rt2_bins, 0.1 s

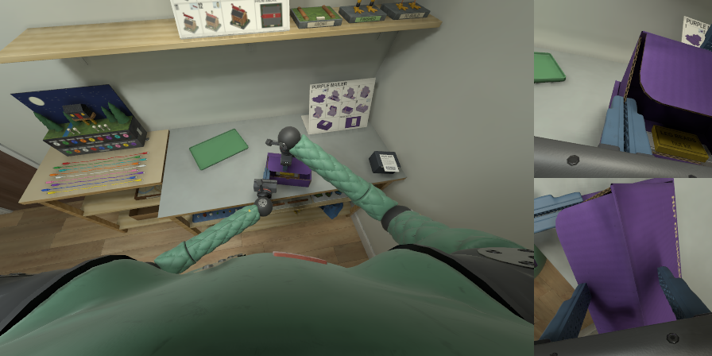R 646 -113 176, 19 -4 -98, 97 -15 20, 76. L 634 -22 115, 99 -12 -8, -12 -99 3, 2. Base. Camera 128 -4 888, 51 -2 -86, -3 -100 0

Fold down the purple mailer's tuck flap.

0 128 128 128 130 129 128 79 128 128 128 128 128 128 255 128 128 128
